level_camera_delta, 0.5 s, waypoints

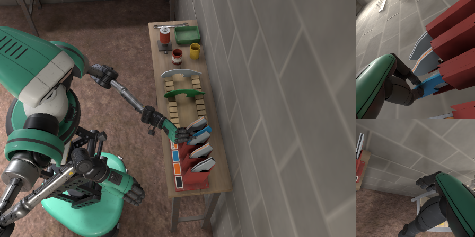R -134 1136 415, 0 100 0, 97 0 -26, 96, tips 15 -12 123, 21 106 124, 4 106 125, -13 107 122, -28 104 102. L 115 1366 744, 99 13 5, -8 20 98, 0, tips 16 -35 125, 17 -53 126, 6 -45 63, -10 -43 56, -22 -42 51. Base. Camera 2384, 3 85 52, 100 -4 0

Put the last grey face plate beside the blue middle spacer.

R500500500 L500500500500500500506t500502500i498492499m500501507r500503509l500501507 B500500500
